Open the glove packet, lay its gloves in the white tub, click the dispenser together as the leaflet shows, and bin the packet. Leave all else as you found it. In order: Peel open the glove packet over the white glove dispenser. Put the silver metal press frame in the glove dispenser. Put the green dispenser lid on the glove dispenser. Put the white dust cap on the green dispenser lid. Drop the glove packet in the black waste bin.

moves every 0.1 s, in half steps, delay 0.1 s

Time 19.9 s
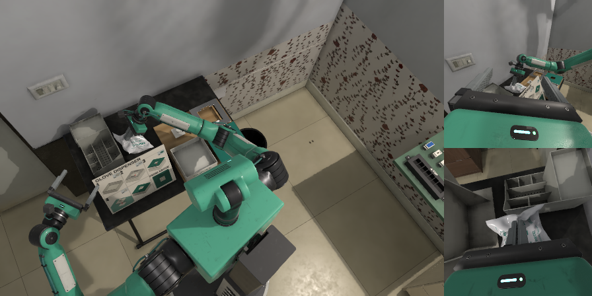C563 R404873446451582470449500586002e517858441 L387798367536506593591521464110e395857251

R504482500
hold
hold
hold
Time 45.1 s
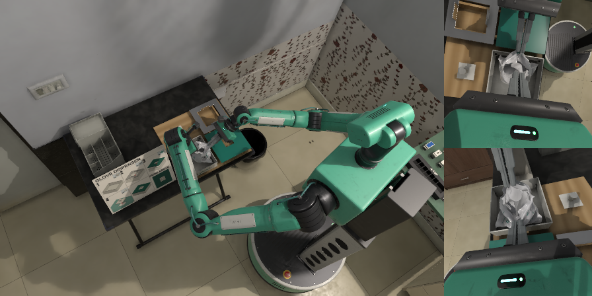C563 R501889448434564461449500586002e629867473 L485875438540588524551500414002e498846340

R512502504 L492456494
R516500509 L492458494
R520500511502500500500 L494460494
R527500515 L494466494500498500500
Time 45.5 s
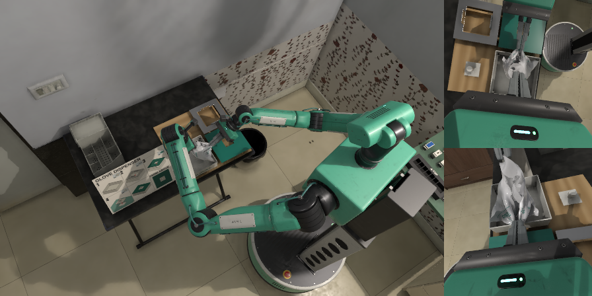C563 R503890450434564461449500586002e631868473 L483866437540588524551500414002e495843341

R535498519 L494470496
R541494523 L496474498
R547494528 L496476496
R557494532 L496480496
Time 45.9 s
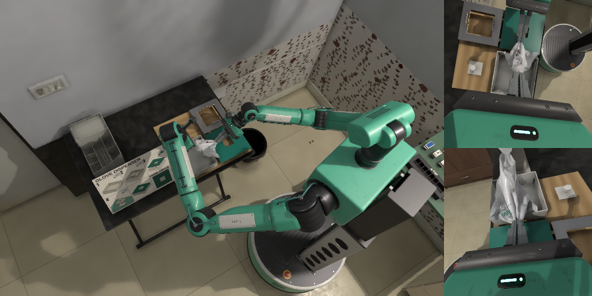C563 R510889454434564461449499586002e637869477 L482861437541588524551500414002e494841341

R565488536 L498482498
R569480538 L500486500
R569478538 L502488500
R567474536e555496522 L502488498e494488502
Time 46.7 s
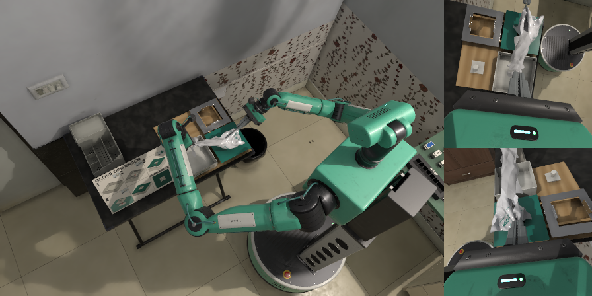C563 R536881469434564461449500586002e661868488 L481856436540588524552500414002e492836340

hold
hold
hold
hold
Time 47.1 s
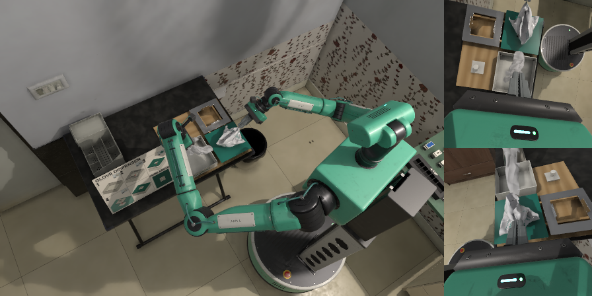C563 R537880469434565461449500586002e663867488 L481856436540588524552500414002e492835340

hold
R500500498
hold
hold
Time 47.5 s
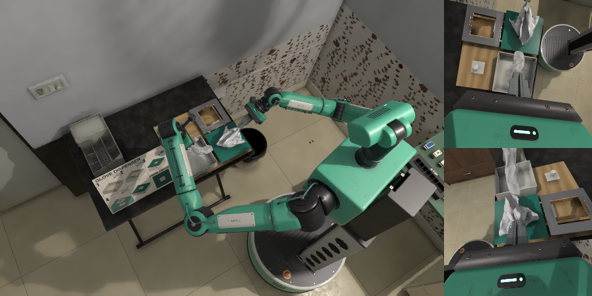C563 R536880469434564461449500586002e663867488 L481856436540588524552500414002e492835340

hold
hold
hold
hold
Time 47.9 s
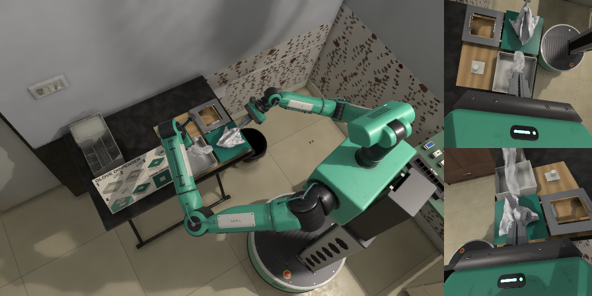C563 R536880469434564461449500586002e663867488 L481856436540588524552500414002e492835340

hold
hold
hold
hold
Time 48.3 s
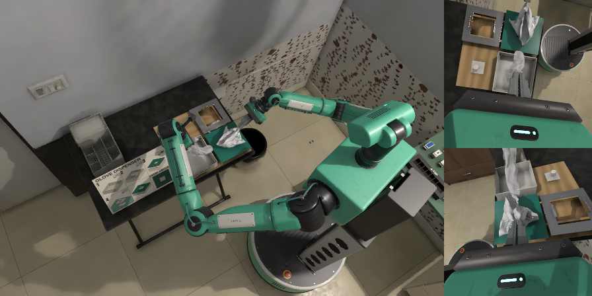C563 R536880469434564461449500586002e663867488 L481856436540588524552500414002e492835340

hold
hold
hold
hold
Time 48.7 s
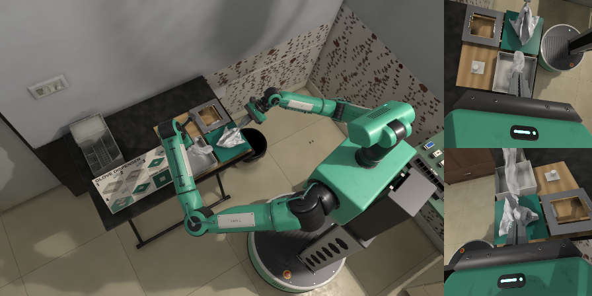C563 R536880469434564461449500586002e663867488 L481856436540588524552500414002e492835340

hold
hold
hold
hold
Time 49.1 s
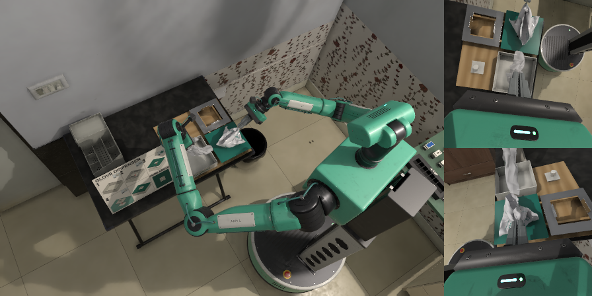C563 R536880469434564461449500586002e663867488 L481856436540588524552500414002e492835340

hold
hold
hold
hold
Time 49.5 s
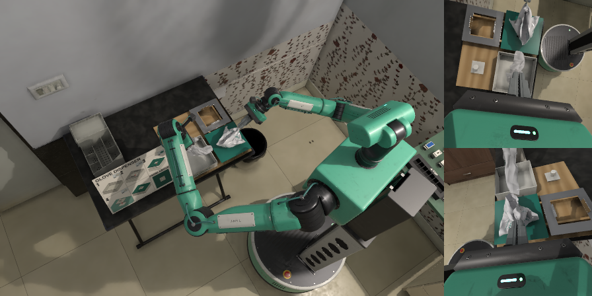C563 R536880469434564461449500586002e663867488 L481856436540588524552500414002e492835340

hold
hold
hold
hold
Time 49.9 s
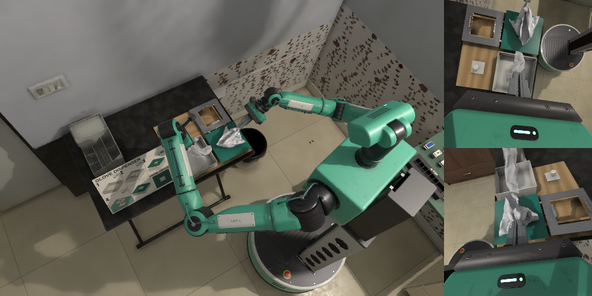C563 R536880469434564461449500586002e663867488 L481856436540588524552500414002e492835340

hold
hold
hold
hold
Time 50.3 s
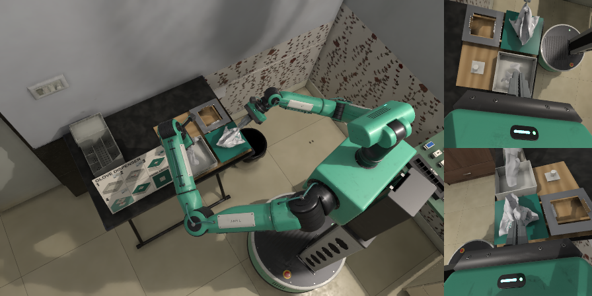C563 R536880469434565461449500586002e663867488 L481856436540588524552500414002e492835340

hold
hold
hold
hold
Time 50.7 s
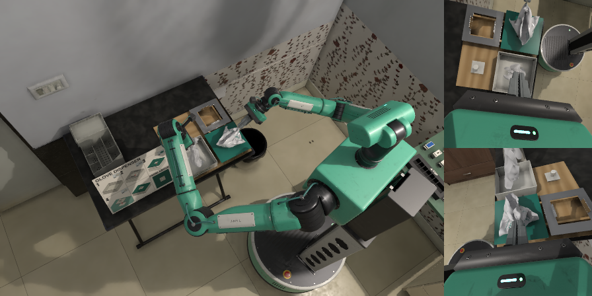C563 R536880469434565461449500586002e663867488 L481856436540588524552500414002e492835340

hold
hold
hold
hold
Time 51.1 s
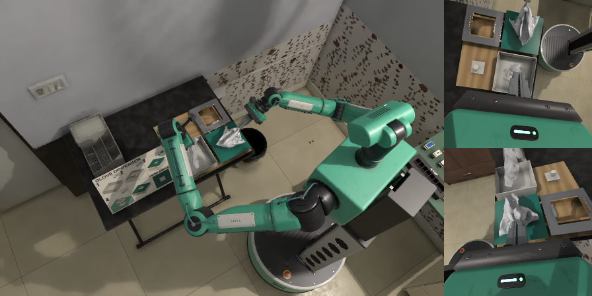C563 R536880469434564461449500586002e663867488 L481856436540588524552500414002e492835340

hold
hold
hold
hold
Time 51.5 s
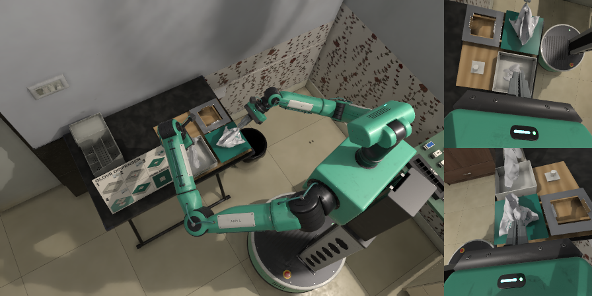C563 R536880469434564461449500586002e663867488 L481856436540588524552500414002e492835340

hold
hold
hold
hold
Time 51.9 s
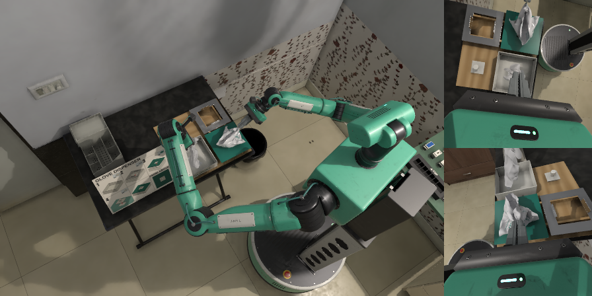C563 R536880469434564461449500586002e663867488 L481856436540588524552500414002e492835340

hold
hold
hold
hold
hold
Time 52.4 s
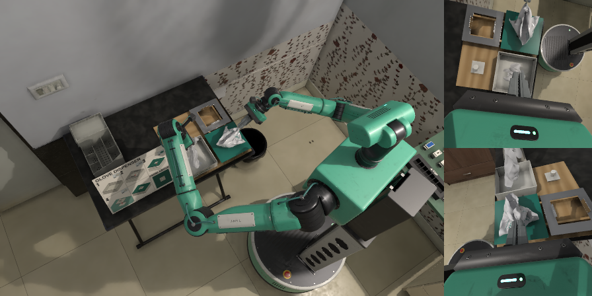C563 R536880469434564461449500586002e663867488 L481856436540588524552500414002e492835340

hold
hold
hold
hold
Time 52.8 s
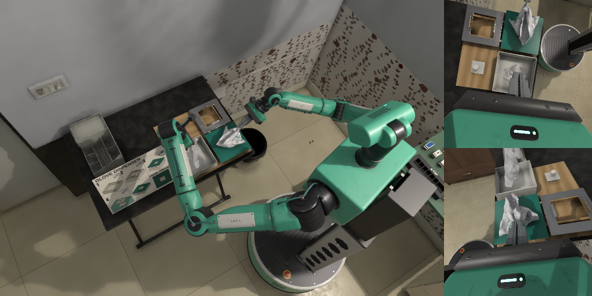C563 R536880469434564461449500586002e663867488 L481856436540588524552500414002e492835340

hold
hold
hold
hold
hold
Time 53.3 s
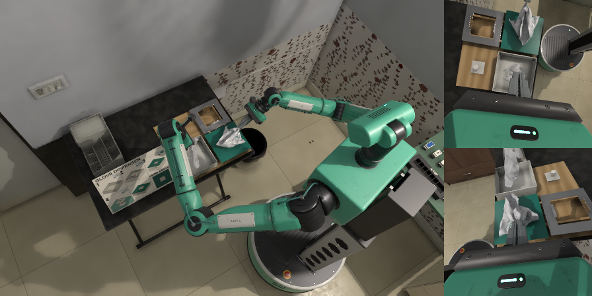C563 R536880469434564461449500586002e663867488 L481856436540588524552500414002e492835340

hold
hold
hold
hold
hold
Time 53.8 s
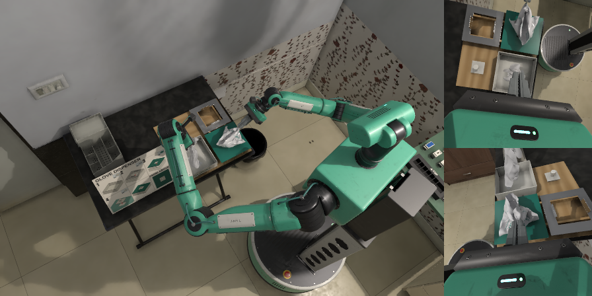C563 R536880469434564461449500586002e663867488 L481856436540588524552500414002e492835340

hold
hold
hold
hold
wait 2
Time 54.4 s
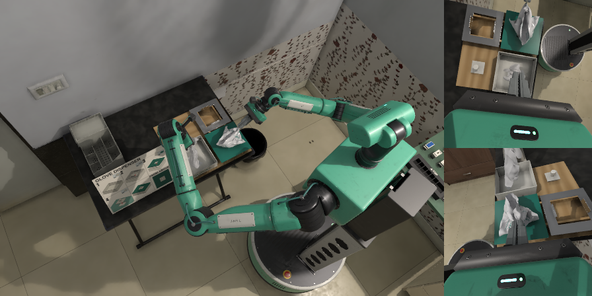C563 R536880469434564461449500586002e663867488 L481856436540588524552500414002e492835340

hold
hold
hold
hold
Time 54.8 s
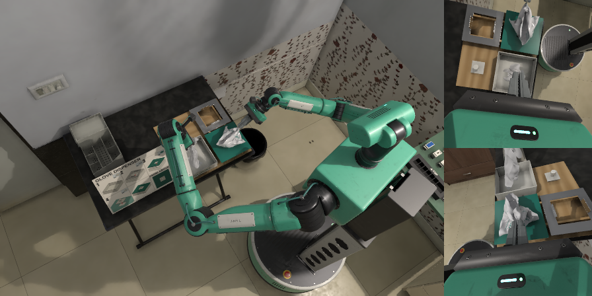C563 R536880469434564461449500586002e663867488 L481856436540588524552500414002e492835340

hold
hold
hold
hold
hold
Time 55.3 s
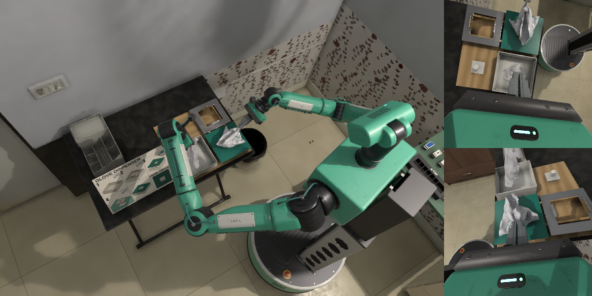C563 R536880469434564461449500586002e663867488 L481856436540588524552500414002e492835340

hold
hold
hold
hold
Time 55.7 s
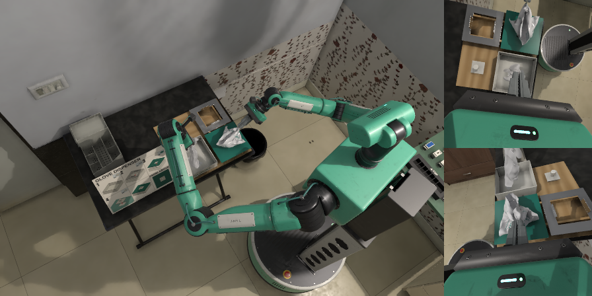C563 R536880469434564461449500586002e663867488 L481856436540588524552500414002e492835340

hold
hold
hold
hold
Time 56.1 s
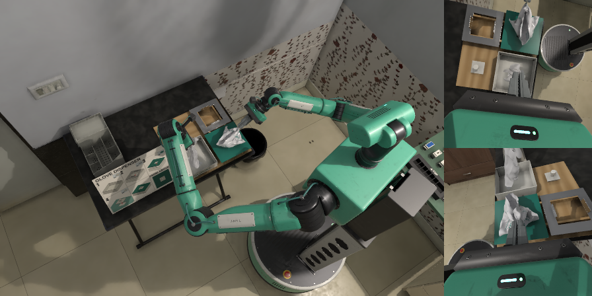C563 R536880469434564461449500586002e663867488 L481856436540588524552500414002e492835340

hold
hold
hold
hold
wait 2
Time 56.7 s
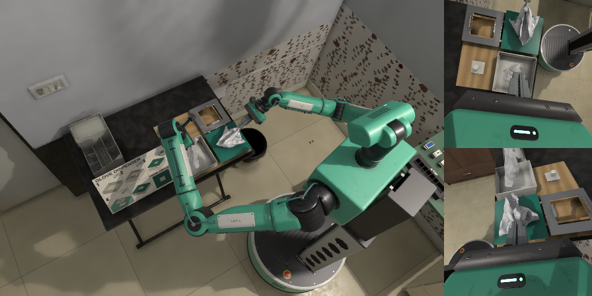C563 R536880469434564461449500586002e663867488 L481856436540588524552500414002e492835340

hold
hold
hold
hold
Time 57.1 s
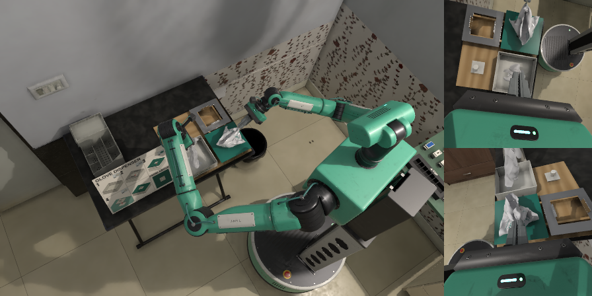C563 R536880469434564461449500586002e663867488 L481856436540588524552500414002e492835340

hold
hold
hold
hold
